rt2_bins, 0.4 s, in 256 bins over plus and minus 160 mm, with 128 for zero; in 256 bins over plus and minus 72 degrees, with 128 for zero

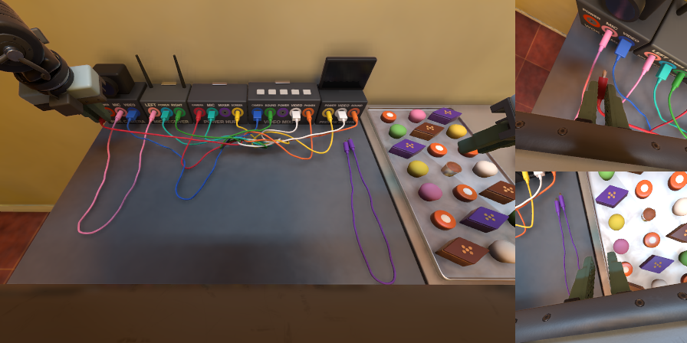R 414 -347 184, 35 1 -94, 0 -100 -1, 19. L 564 356 116, 34 8 -94, 25 -97 0, 11. Base. Head 0 55. Camera 193 0 430, 57 0 -82, 0 -100 0

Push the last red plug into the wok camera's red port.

0 128 128 128 128 128 128 211 165 170 94 128 128 106 255 128 128 128 128 128
